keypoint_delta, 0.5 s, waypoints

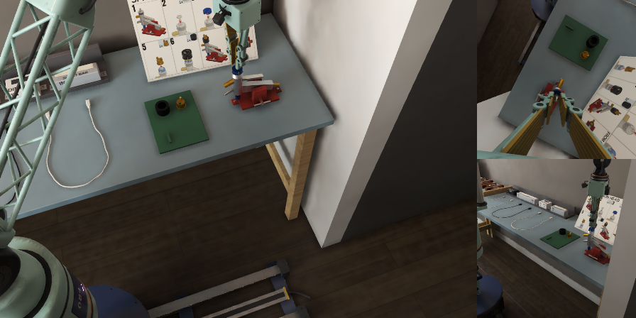R -18 1006 1020, 0 100 0, -65 0 76, 16. Base. Camera 1210, -1 84 54, 100 1 0

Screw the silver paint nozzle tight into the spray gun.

R500509500496500505505500495
